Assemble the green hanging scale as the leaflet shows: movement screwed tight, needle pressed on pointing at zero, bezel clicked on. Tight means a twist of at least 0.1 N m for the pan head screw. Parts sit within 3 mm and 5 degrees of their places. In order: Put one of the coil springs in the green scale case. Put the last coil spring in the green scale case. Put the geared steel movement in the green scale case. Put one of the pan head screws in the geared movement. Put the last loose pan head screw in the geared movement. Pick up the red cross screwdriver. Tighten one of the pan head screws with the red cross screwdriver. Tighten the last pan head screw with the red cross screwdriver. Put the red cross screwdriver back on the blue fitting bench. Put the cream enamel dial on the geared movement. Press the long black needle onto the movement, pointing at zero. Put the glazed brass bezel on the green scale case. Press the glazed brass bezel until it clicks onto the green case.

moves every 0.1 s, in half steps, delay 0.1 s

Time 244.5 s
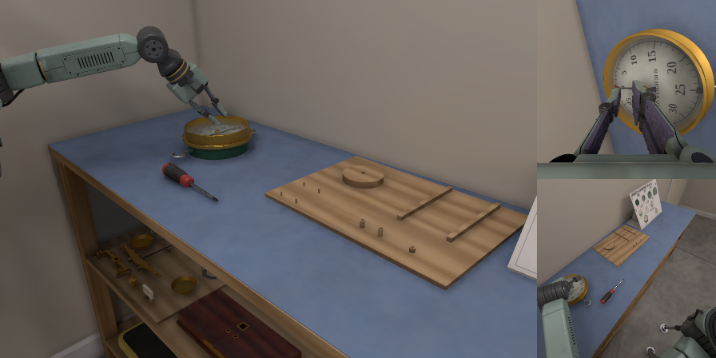C525 R465586539553579531432561459018e349549487

R500516500
R500514500
hold
hold
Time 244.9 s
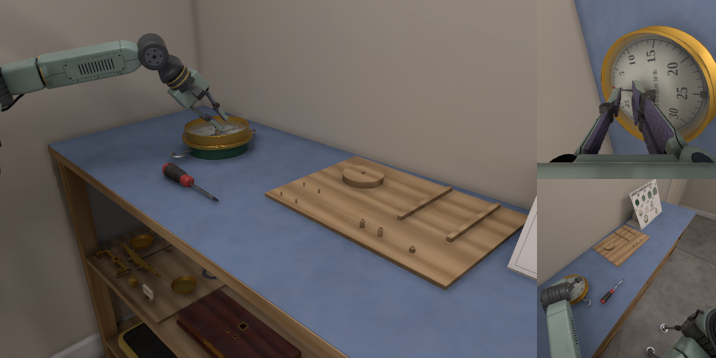C525 R465588540554578532433563460017e349551487

hold
R500488500498500501500
R492468495498500504500
R467462481494500509500
